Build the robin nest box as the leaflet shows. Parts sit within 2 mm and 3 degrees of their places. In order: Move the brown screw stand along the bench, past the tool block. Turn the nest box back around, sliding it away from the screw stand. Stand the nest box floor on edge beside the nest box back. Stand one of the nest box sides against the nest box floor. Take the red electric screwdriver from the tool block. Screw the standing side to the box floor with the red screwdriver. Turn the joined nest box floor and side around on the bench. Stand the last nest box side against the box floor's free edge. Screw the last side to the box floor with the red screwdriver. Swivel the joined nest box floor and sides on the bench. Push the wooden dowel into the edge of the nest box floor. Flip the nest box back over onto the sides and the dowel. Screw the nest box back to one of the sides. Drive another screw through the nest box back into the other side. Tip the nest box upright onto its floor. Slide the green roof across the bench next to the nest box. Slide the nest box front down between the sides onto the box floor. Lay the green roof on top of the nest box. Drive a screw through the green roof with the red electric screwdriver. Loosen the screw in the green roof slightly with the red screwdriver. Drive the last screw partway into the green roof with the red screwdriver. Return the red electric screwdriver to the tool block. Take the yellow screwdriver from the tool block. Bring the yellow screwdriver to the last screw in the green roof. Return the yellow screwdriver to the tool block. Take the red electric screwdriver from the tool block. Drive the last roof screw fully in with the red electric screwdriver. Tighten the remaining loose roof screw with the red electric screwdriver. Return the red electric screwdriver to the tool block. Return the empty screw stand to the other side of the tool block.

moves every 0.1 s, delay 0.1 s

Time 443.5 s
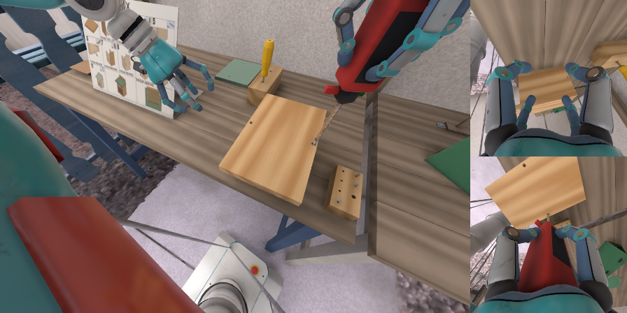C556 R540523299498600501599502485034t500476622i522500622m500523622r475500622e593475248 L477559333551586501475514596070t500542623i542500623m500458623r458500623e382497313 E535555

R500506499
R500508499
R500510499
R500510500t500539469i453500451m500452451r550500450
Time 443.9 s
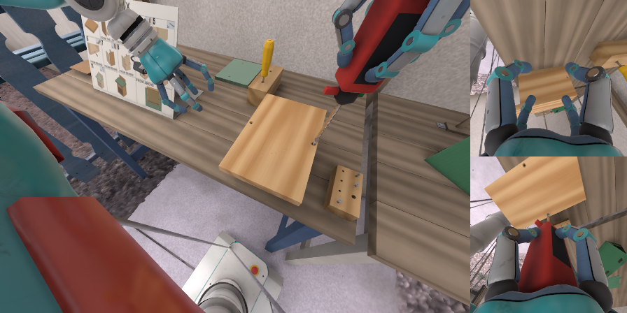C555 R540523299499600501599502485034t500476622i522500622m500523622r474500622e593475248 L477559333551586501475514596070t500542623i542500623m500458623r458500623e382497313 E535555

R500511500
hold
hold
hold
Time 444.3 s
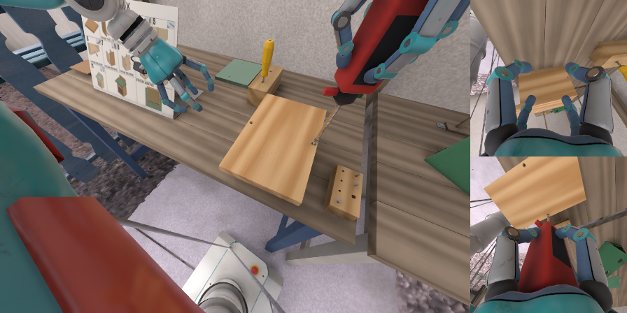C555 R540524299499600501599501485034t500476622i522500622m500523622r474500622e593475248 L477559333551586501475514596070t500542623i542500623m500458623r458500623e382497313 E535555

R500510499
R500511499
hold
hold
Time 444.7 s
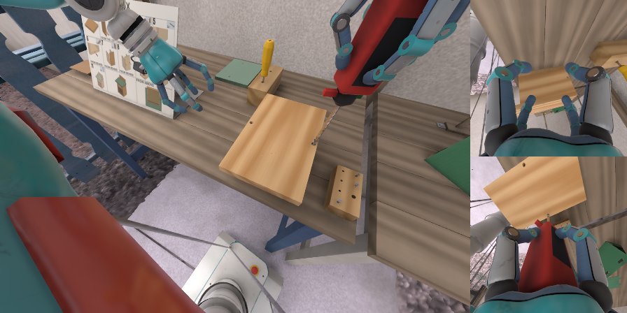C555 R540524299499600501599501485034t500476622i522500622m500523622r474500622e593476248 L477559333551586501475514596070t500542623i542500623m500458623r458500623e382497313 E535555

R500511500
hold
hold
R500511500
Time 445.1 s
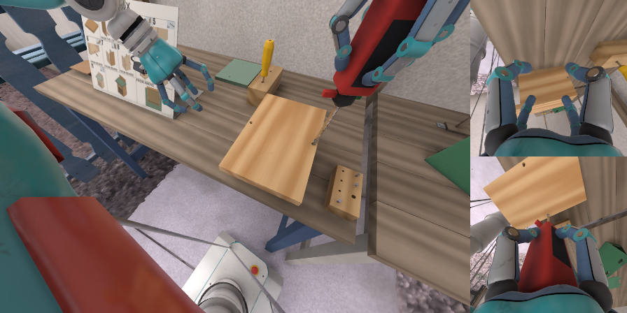C555 R540525299499600501599501485034t500476622i522500622m500523622r474500622e592476248 L477559333551586501475514596070t500542623i542500623m500458623r458500623e382497313 E535555

hold
hold
R500511499
hold
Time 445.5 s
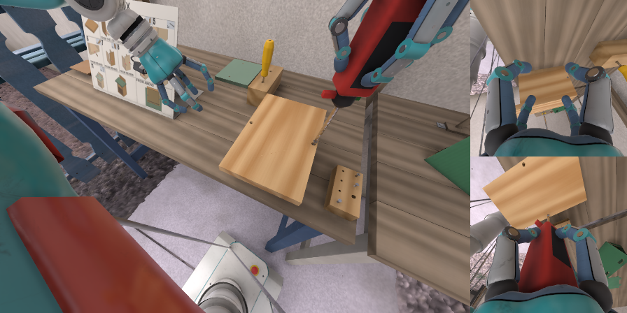C555 R540525299499600501599501486034t500476622i522500622m500523622r474500622e592476248 L477559333551586501475514596070t500542623i542500623m500458623r458500623e382497313 E535555

hold
R501511500
hold
hold
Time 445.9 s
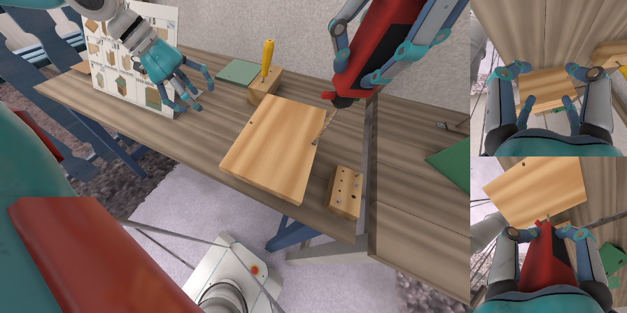C555 R540525299499600501599501486034t500476622i522500622m500523622r474500622e592476248 L477559333551586501475514596070t500542623i542500623m500458623r458500623e382497313 E535555

R500511500
hold
R500511499
hold
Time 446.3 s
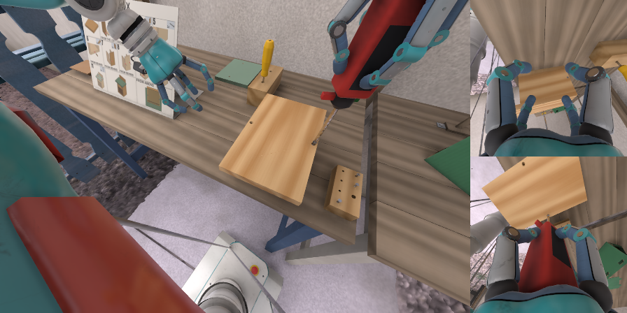C555 R540526299499600501599501486034t500476622i522500622m500523622r474500622e592476248 L477559333551586501475514596070t500542623i542500623m500458623r458500623e382497313 E535555

hold
R501511500
hold
R500511499
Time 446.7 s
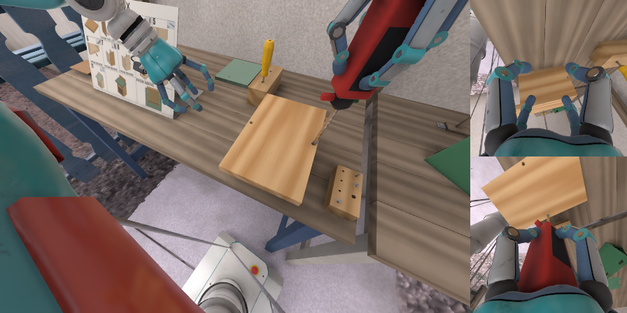C555 R540526299499600501599501486034t500476622i522500622m500523622r474500622e592476248 L477559333551586501475514596070t500542623i542500623m500458623r458500623e382497313 E535555

hold
R500511500
hold
R500511499
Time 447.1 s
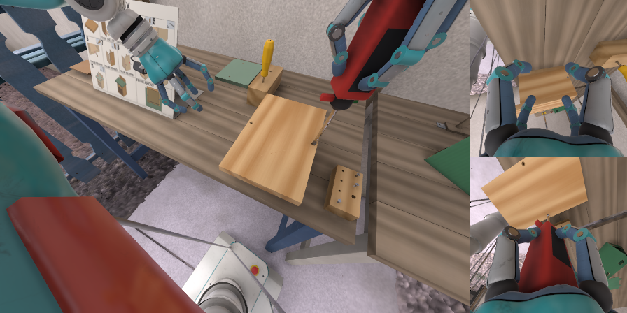C555 R540526299499600501599501486034t500476622i522500622m500523622r474500622e592476248 L477559333551586501475514596070t500542623i542500623m500458623r458500623e382497313 E535555

hold
R501511500
R501511500
hold
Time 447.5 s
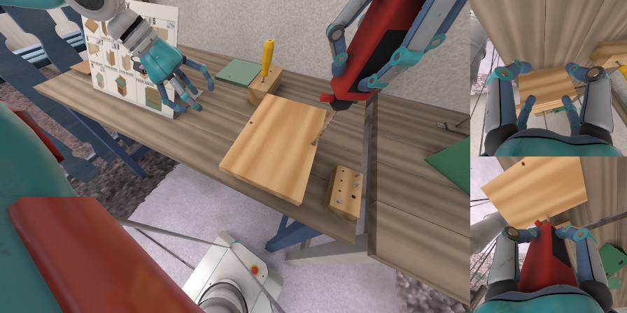C555 R540526299499600501599501486034t500476622i522500622m500523622r474500622e592477248 L477559333551586501475514596070t500542623i542500623m500458623r458500623e382497313 E535555

R500511499
hold
R500512499
hold
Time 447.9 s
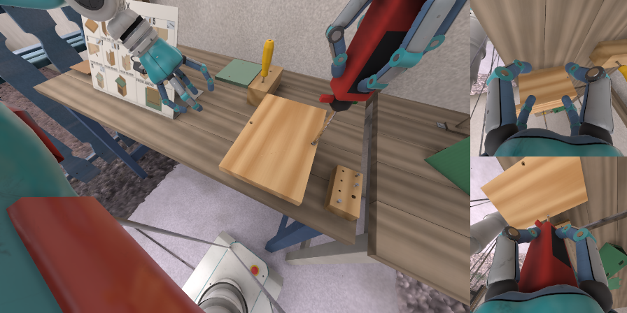C555 R540527299499600501599501486034t500476622i522500622m500523622r474500622e592477248 L477559333551586501475514596070t500542623i542500623m500458623r458500623e382497313 E535555

hold
R501511500
hold
R500511500
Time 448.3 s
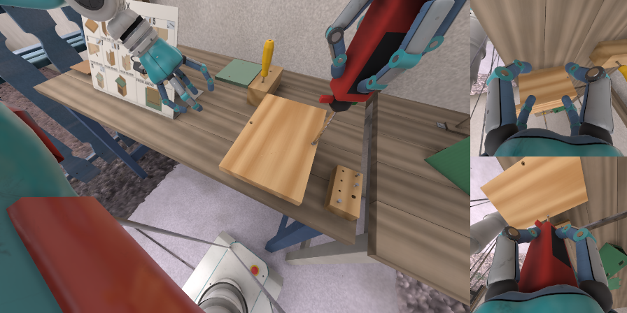C555 R540527299499600501599501486034t500476622i522500622m500523622r474500622e592477248 L477559333551586501475514596070t500542623i542500623m500458623r458500623e382497313 E535555

hold
R500511499
hold
R501512499
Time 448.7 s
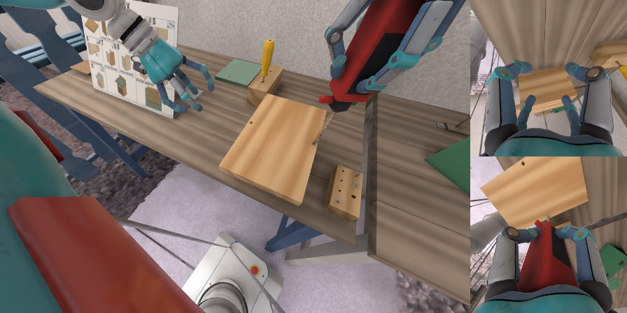C555 R540527299499600501599501486034t500476622i522500622m500523622r474500622e592477248 L477559333551586501475514596070t500542623i542500623m500458623r458500623e382497313 E535555

hold
hold
R500511500
hold
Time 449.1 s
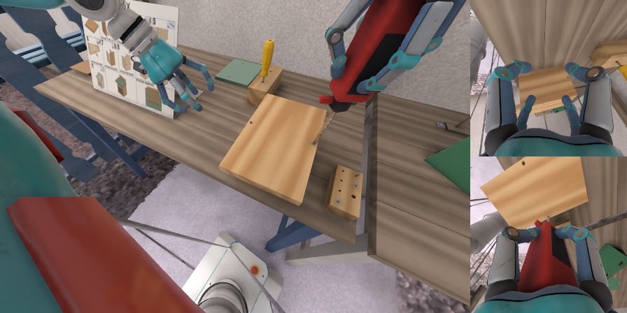C555 R540527299499600501599501487034t500476622i522500622m500523622r474500622e592477248 L477559333551586501475514596070t500542623i542500623m500458623r458500623e382497313 E535555

hold
hold
R501512499
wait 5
R500511500
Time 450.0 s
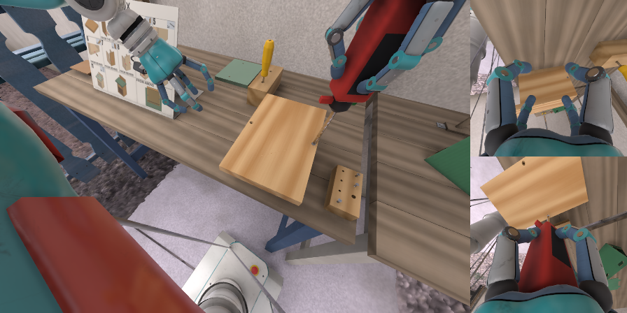C555 R540527299499600501599501487034t500476622i522500622m500523622r474500622e592477248 L477559333551586501475514596070t500542623i542500623m500458623r458500623e382497313 E535555

hold
hold
R501512499
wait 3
R500509500
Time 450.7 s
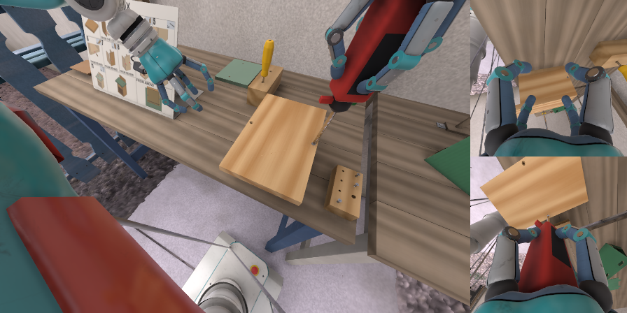C555 R540527299499600501599501487034t500476622i522500622m500523622r474500622e592477248 L477559333551586501475514596070t500542623i542500623m500458623r458500623e382497313 E535555

R500507500
R500504500
R500501499
R500498499
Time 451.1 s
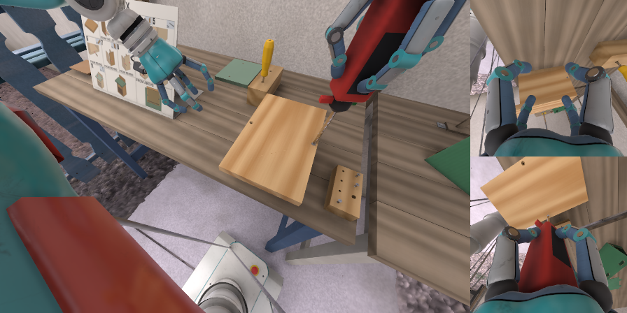C556 R540527299499600500599501486035t500476622i522500622m500523622r474500622e592477248 L477559333551586501475514596070t500542623i542500623m500458623r458500623e382497313 E535555

R500494499
R500488499
R499482499
R499481499
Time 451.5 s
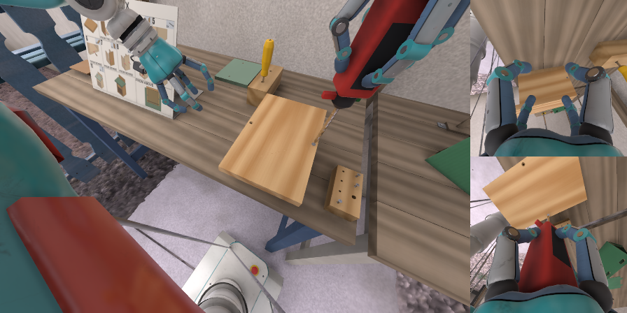C556 R540523298498600501599502485035t500475622i522500622m500523622r474500622e593475248 L477559333551586501475514596070t500542623i542500623m500458623r458500623e382497313 E535555

R499482499
R500488500
hold
hold
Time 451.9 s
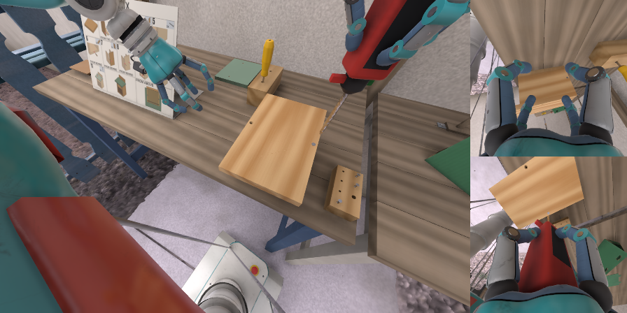C556 R540519299498600501599502484035t500475622i522500622m500523622r474500622e593472248 L477559333551586501475514596070t500542623i542500623m500458623r458500623e382497313 E535555

R499498499
hold
R502497496
R505496493
R509499488
R513504483500501500500
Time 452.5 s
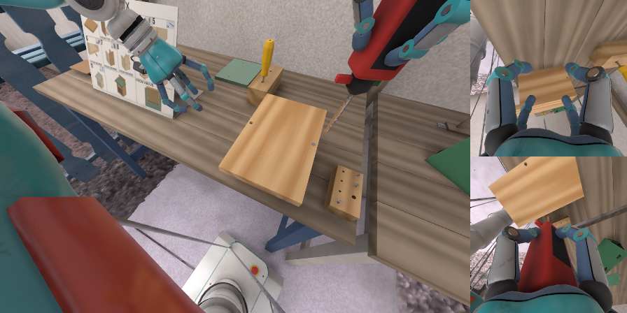C556 R541518297498600501599502484035t500475622i522500622m500523622r475500622e594472247 L477559333551586500475514596070t500542623i542500623m500458623r458500623e382497312 E535555

R517513478500502499500
R520521475
R522527474500501500500
R521530475500502500500
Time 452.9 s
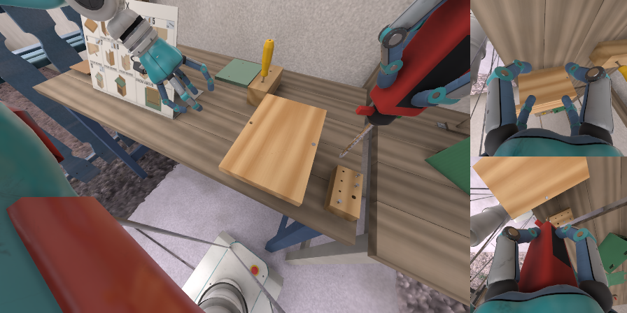C556 R550528286499600501598501482035t500475622i522500622m500523622r475500622e605478237 L477559333551586500475515596070t500542623i542500623m500458623r458500623e382497312 E535555

R518528478
R514523481500501500500
R510515487
R507509491
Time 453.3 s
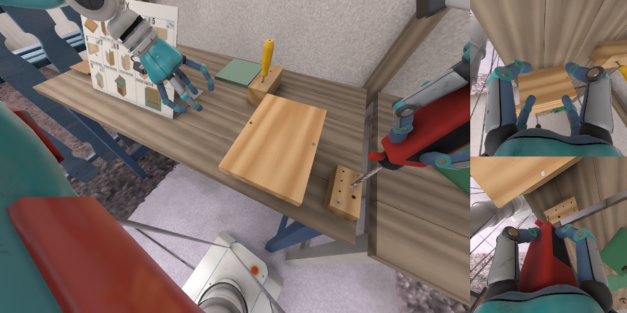C556 R556538278499600501598502481035t500475622i522500622m500523622r474500622e610484228 L477559333551586500475514596070t500542623i542500623m500458623r458500623e382497313 E535555

hold
R500500498
hold
hold
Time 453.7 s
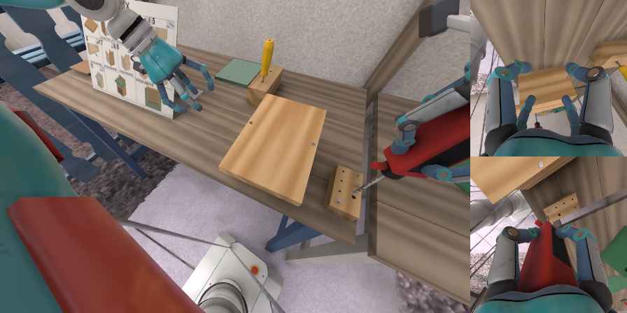C556 R557540277499600501598501481035t500475622i522500622m500523622r475500622e611484227 L477559333551586501475514596070t500542623i542500623m500458623r458500623e382497312 E535555

R500501500
R500505500
R500510500
R499513500
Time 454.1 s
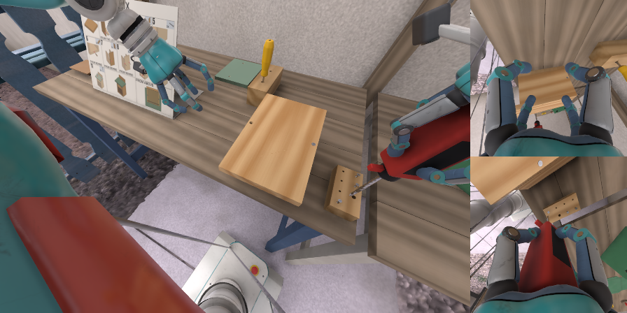C556 R558543277499600501598501481035t500475622i522500622m500523622r475500622e611486227 L477559333551586501475514596070t500542623i542500623m500458623r458500623e382497312 E535555

R499513500
R500511500
R500507500
R500503500
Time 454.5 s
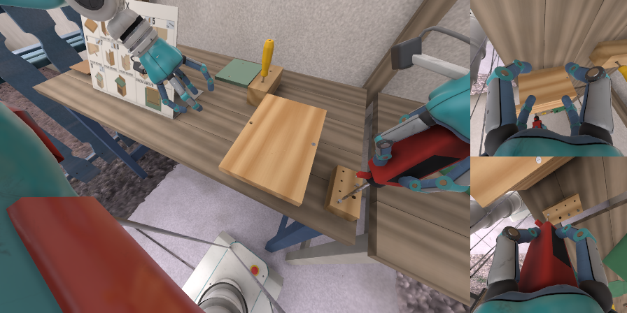C556 R558548278499600501598501481035t500475622i522500622m500523622r475500622e610489226 L477559333551586501475514596070t500542623i542500623m500458623r458500623e382497313 E535555

hold
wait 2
R499499499
R499500499
R500501499
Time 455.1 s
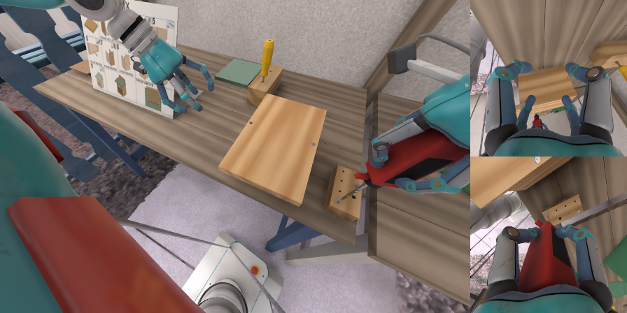C556 R557549278499600501598501481035t500475622i522500622m500523622r475500622e610489226 L477559333551586501475514596070t500542623i542500623m500458623r458500623e382497313 E535555

R500501499
R500501499
R499501500
R499498499
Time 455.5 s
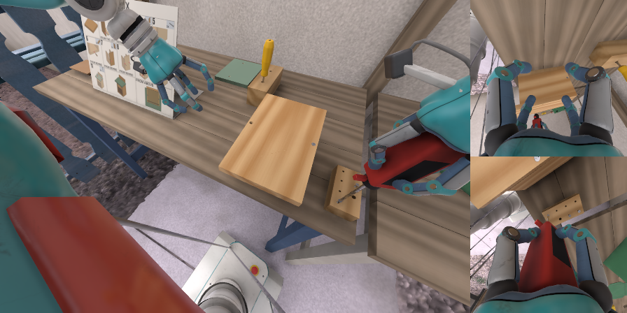C556 R558550278499600501598501481035t500475622i522500622m500523622r474500622e610490226 L477559333551586501475514596070t500542623i542500623m500458623r458500623e382497313 E535555

R500497499
hold
hold
hold
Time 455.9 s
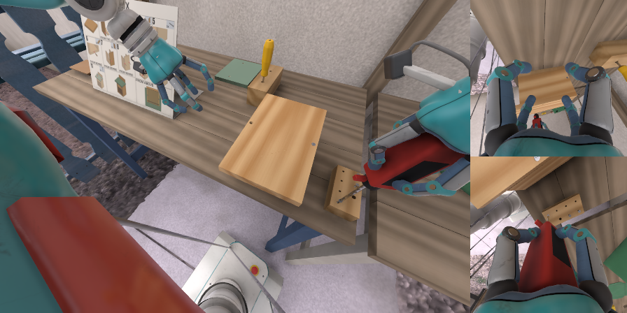C556 R558550278499600501598501481035t500475622i522500622m500523622r475500622e610490226 L477559333551586501475514596070t500542623i542500623m500458623r458500623e382497312 E535555

hold
hold
R499498500500493500500
R499499500500485500500
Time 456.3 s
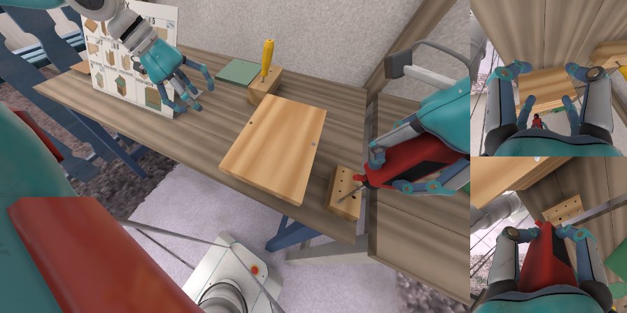C556 R558550278499600501598501481035t500475622i522500622m500523622r474500622e610490226 L477559333551586501475514596070t500542623i542500623m500458623r458500623e382497312 E535555

R499500500500481500500
R499501500500481500500
R499501498501481499500
R499501498501481499500
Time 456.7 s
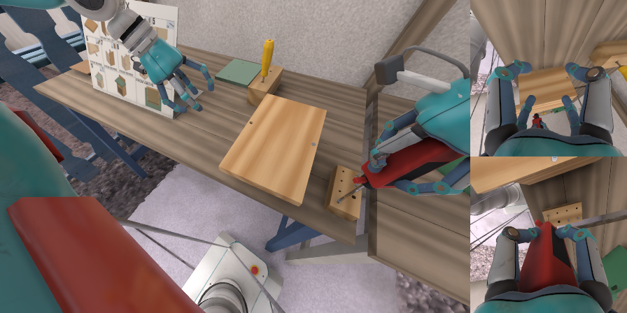C556 R557551278499600501600501509034t500475622i522500622m500523622r474500622e610488227 L477559333551586501475514596070t500542623i542500623m500458623r458500623e382497313 E535555

R500500499500481500500
R500500499500481500500
R500500499500480500500
R500500499500480500500
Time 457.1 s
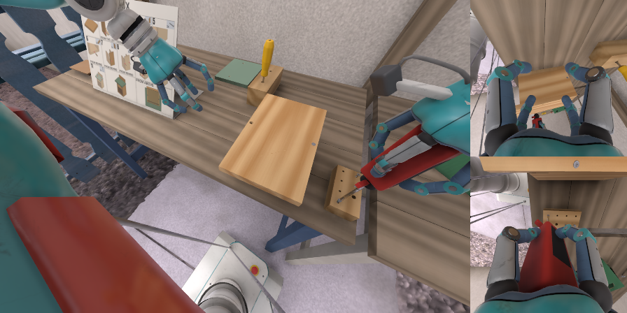C556 R557551278499600501593501537035t500475622i522500622m500523622r474500622e610486228 L477559333551586501475514596070t500542623i542500623m500458623r458500623e382497313 E535555

R500500498501481500500
R499500498501481499500
R499500499500481499500
R500500499500482500500
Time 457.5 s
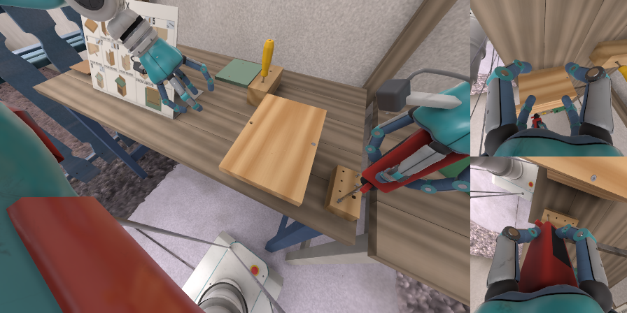C556 R557551277499600501578500562035t500475622i522500622m500523622r475500622e610484229 L477559333551586501475514596070t500542623i542500623m500458623r458500623e382497313 E535555

R500500499500488500500
R500500499
hold
hold
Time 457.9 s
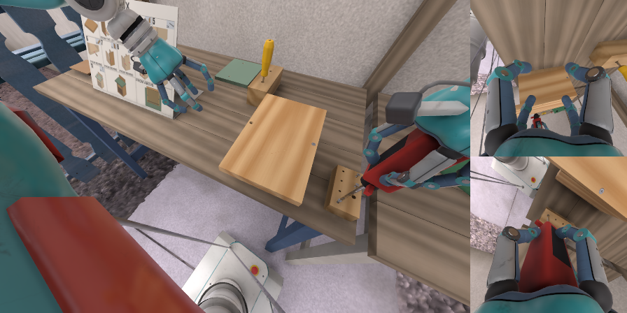C556 R557551277499600501569500573035t500475622i522500622m500523622r475500622e611483229 L477559333551586501475514596070t500542623i542500623m500458623r458500623e382497313 E535555

hold
hold
R500497499
R500492499
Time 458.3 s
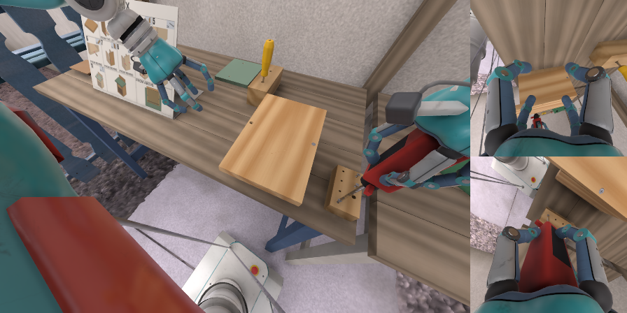C556 R557551277499600501569500573035t500475622i522500622m500523622r475500622e611483229 L477559333551586501475514596070t500542623i542500623m500458623r458500623e382497313 E535555

R499485500
R499479500
R499476499
R499477499
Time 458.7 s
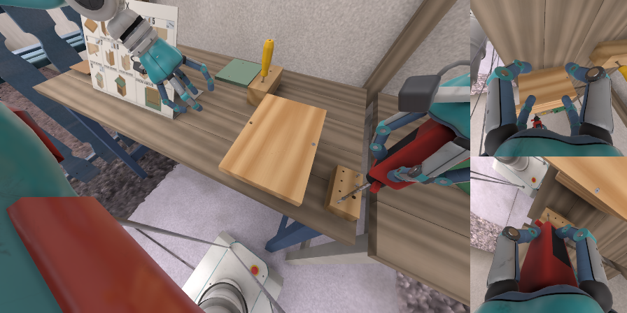C556 R557545277499600501569500572035t500475622i522500622m500523622r474500622e611479229 L477559333551586500475514596070t500542623i542500623m500458623r458500623e382497313 E535555

R500482499
R500487500
hold
hold
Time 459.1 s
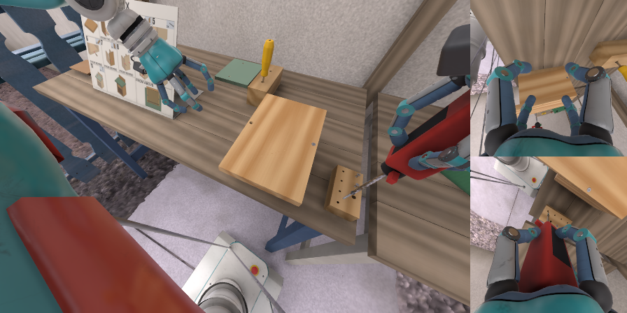C556 R557539277499600501569500572035t500475622i522500622m500523622r474500622e612476229 L477559333551586501475514596070t500542623i542500623m500458623r458500623e382497313 E535555

hold
hold
R498491500
R496483500
R494472501
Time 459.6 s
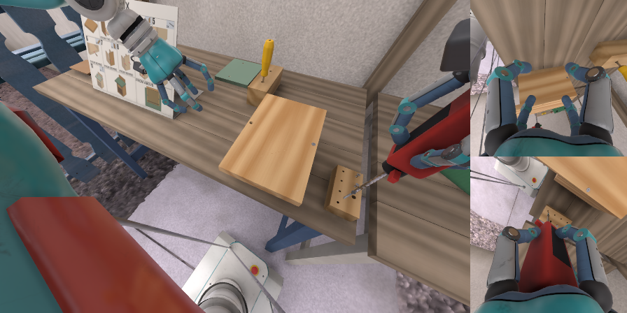C556 R557537277499600501569500572035t500475622i522500622m500523622r474500622e612475230 L477559333551586501475514596070t500542623i542500623m500458623r458500623e382497313 E535555

R491463502500499500500
R486455504500497500500
R480451506500494500500
R474452509500492500500
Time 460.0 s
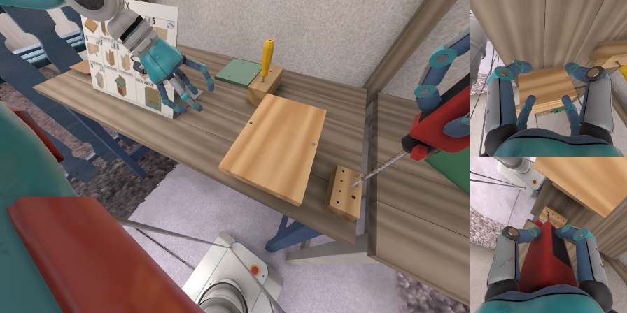C556 R552521279499600501567500575035t500475622i522500622m500523622r474500622e609465234 L477559333551586501475514596070t500542623i542500623m500458623r458500623e382497313 E535555

R469455511500489500500
R464460512500487500500
R460464514500486500500
R457466515500487500500
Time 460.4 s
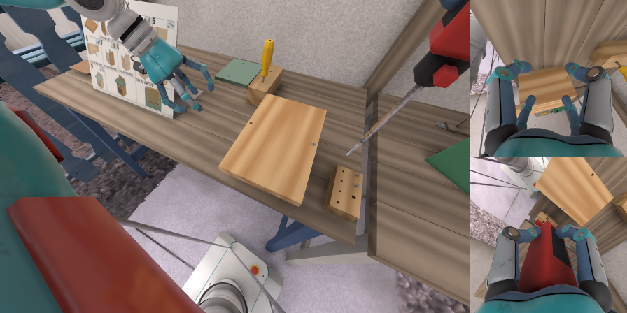C556 R541505284498600501555500583034t500475622i522500622m500523622r475500622e601457242 L477559333551586501475514596070t500542623i542500623m500458623r458500623e382497313 E535555

R457467514501489500500
R462470511501492500500
R468474511500495500500
R478480508
